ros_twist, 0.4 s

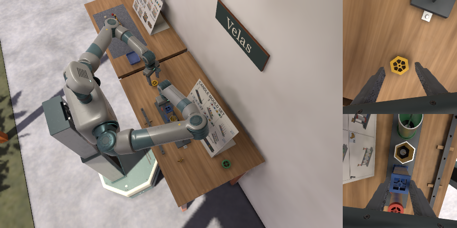R 454 -54 989, 0 0 -100, -100 0 0, 45. L 480 260 902, 0 0 -100, -89 -45 0, 75. Base. Camera 227 -739 2335, 15 43 -89, 89 -44 -6

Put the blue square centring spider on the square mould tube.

right_twist: {linear: {x: 0.000, y: -0.002, z: 0.000}, angular: {x: -0.01, y: 0.00, z: 0.00}}
right_gripper: {position: 0.060}
left_twist: {linear: {x: -0.001, y: 0.001, z: -0.018}, angular: {x: 0.00, y: 0.00, z: 0.00}}
left_gripper: {position: 0.075}
cmd_vel: {linear: {x: 0.000, y: 0.000}, angular: {z: 0.000}}
